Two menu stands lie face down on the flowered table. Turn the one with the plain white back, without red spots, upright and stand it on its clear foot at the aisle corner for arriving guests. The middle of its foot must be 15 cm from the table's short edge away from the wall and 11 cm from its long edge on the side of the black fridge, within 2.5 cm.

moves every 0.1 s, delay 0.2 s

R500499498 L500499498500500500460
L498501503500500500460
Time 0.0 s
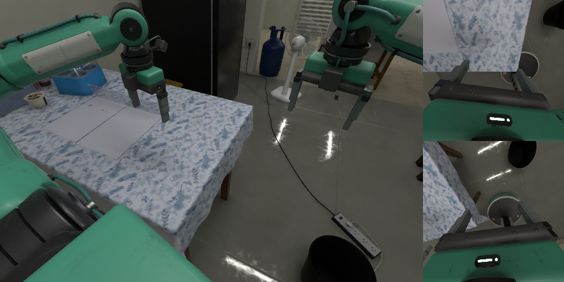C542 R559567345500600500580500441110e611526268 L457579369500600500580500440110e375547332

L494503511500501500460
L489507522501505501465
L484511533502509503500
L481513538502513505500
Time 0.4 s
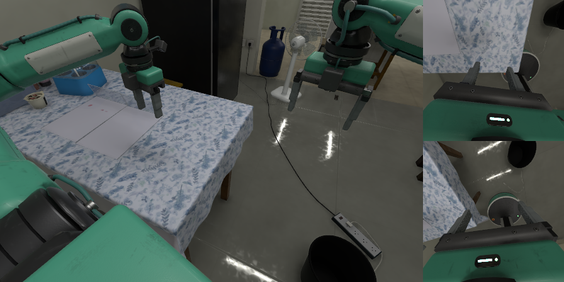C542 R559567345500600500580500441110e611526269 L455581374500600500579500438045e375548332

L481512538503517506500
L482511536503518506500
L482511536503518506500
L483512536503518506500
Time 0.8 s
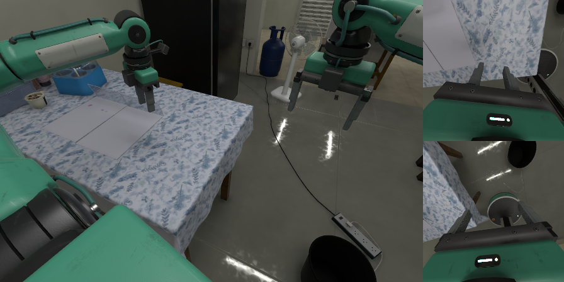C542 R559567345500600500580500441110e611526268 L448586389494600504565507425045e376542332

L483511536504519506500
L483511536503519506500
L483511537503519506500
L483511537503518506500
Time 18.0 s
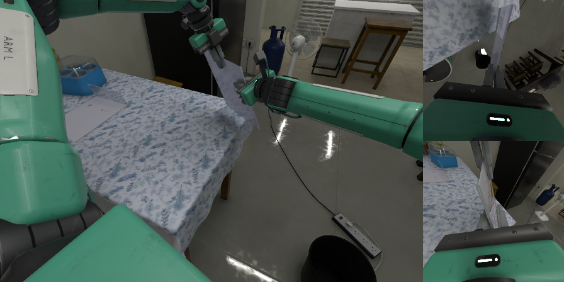C542 R522577410459528587576458550027e592544284 L509568421544590507576459550004e420510351

R505495486
R511492473 L498497502
R515489460 L495497508
R508489453 L492497515500497500500
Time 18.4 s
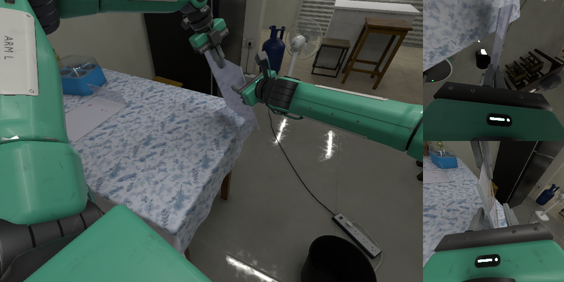C542 R523576408459528587577459549045e595545283 L510568421544590507576459550004e420510351

R492493450 L490498522500491501500
R476498451 L490499528499487502500
R468501454 L492499531498485503500
R470503462e500511501 L494500532498483503500e526508512
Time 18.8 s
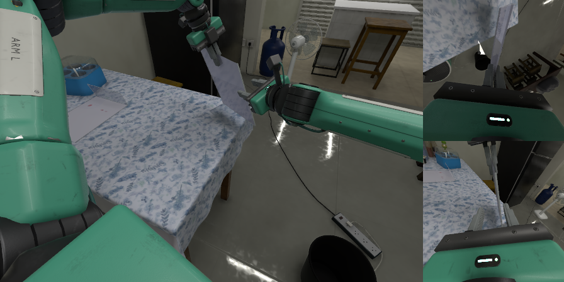C542 R524573388459527587577459549045e612549274 L506568430542590509573460556004e424511353

R478501472 L496500531498483503500e527512513
R486501482 L496500531497483503500e532513513
R494500491 L497499530497483503500e535516513
L497499529498483502500e534520514
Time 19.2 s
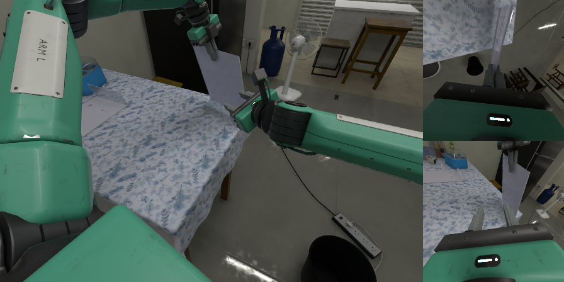C542 R513574374459528587577459549045e612553274 L503568444534593514559467574004e436514358

L496499528498484502500
L496498524498487501500
L498498518499491501500
L499498510
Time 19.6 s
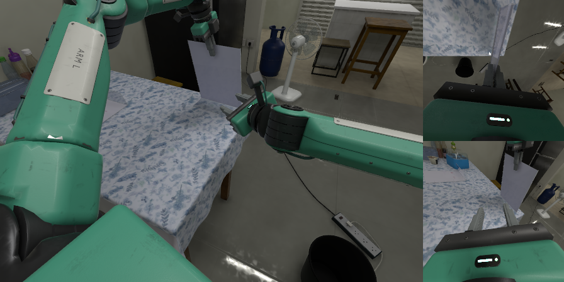C542 R512574373459528587577459550045e612553274 L502569456527595516541474587004e450522362

L500498503501498500500
hold
hold
hold
